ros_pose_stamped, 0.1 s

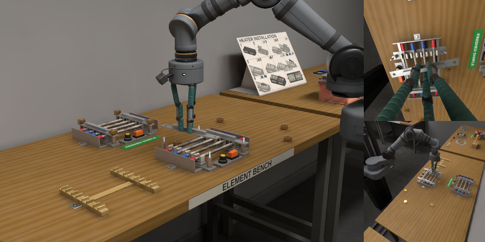R 542 332 99, 0 -1 -100, 82 57 0, 20. Base. Camera -287 1232 487, 66 -70 -29, -73 -68 -1
pose: {position: {x: 0.5417, y: 0.3319, z: 0.0990}, orientation: {x: 0.461, y: 0.887, z: -0.004, w: 0.003}}
gripper: {position: 0.0196}
base: {forward: 0.0000, left: 0.0000, turn_left: 0.000}

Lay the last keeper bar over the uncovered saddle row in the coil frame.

pose: {position: {x: 0.5285, y: 0.3588, z: 0.0920}, orientation: {x: 0.499, y: 0.866, z: -0.001, w: 0.006}}
gripper: {position: 0.0000}
